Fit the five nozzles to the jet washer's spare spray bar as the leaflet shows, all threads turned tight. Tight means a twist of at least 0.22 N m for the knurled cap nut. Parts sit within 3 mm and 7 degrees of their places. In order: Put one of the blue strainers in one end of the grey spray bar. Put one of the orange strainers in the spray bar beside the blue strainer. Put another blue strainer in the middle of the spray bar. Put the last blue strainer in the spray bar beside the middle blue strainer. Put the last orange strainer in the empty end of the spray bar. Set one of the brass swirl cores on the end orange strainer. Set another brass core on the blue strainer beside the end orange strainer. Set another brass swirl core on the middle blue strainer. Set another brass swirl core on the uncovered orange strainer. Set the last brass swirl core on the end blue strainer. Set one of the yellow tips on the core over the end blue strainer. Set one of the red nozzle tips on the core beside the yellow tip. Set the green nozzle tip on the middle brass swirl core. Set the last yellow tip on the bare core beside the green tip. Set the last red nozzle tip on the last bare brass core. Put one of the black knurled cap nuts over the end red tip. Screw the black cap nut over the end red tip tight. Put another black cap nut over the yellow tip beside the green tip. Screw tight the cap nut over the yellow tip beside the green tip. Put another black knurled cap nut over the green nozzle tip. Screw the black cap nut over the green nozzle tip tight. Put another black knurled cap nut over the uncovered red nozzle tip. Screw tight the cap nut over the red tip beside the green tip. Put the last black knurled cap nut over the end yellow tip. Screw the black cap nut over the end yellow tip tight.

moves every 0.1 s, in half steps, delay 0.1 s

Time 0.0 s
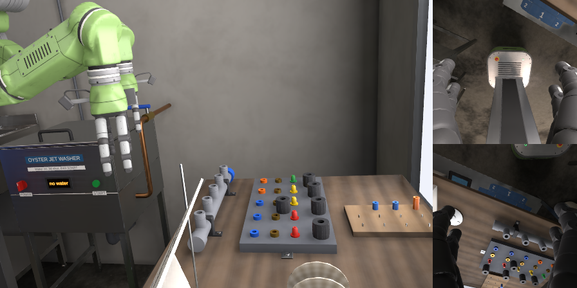C515 R446547423500600500478500597126t518426647i518574647m482574647r482426647e373507430 L433547508500600500522500403126t518574647i518426647m482426647r482574647e359500524

R498498500 L498498500
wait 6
B502500497
B510500488
B521500474
B533500460
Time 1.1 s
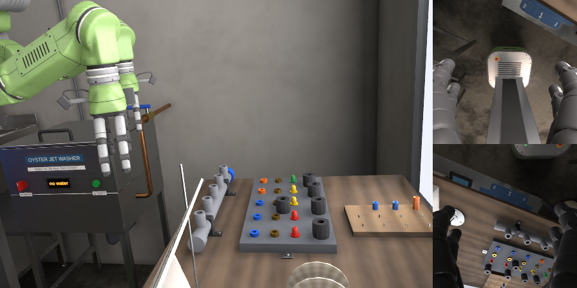C515 R446546420501600500481500598126t518426647i518574647m482574647r482426647e375507430 L436546506501600500519500402126t518574647i518426647m482426647r482574647e365500524

B542500448
L512506502 B549499439
B553498434
B554498432
